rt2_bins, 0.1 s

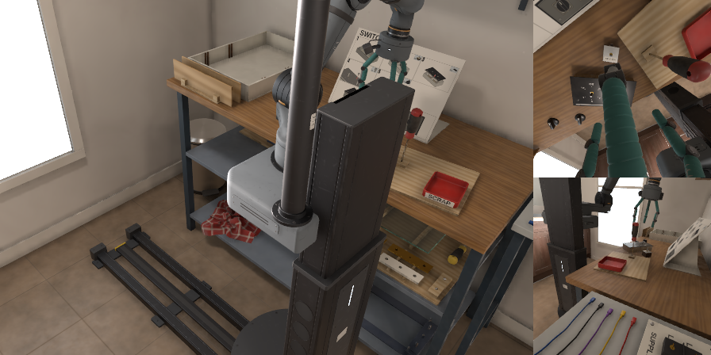R 120 -447 1058, 1 10 -99, -97 -24 -4, 116. Base. Camera -543 791 1745, 54 -59 -60, -72 -70 5

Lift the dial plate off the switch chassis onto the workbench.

0 142 128 115 136 130 96 0 128 128 128
